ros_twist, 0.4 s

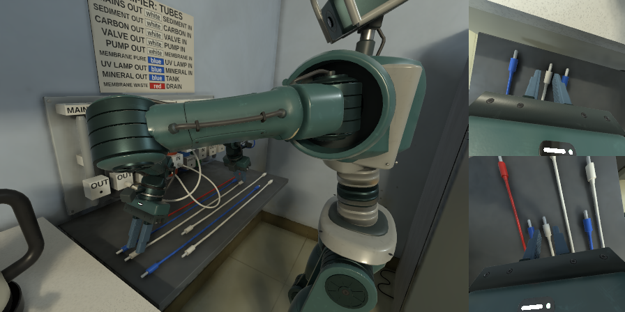R 431 -173 34, -1 -42 -91, -100 3 0, 24. L 428 360 33, -2 42 -91, 100 2 -1, 24. Base. Camera -8 631 427, 49 -82 -30, -85 -52 4

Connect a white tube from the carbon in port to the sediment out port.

right_twist: {linear: {x: 0.003, y: -0.003, z: -0.014}, angular: {x: 0.00, y: -0.01, z: 0.03}}
right_gripper: {position: 0.024}
left_twist: {linear: {x: 0.012, y: -0.011, z: -0.014}, angular: {x: 0.00, y: 0.00, z: -0.05}}
left_gripper: {position: 0.024}
cmd_vel: {linear: {x: 0.000, y: 0.000}, angular: {z: 0.000}}
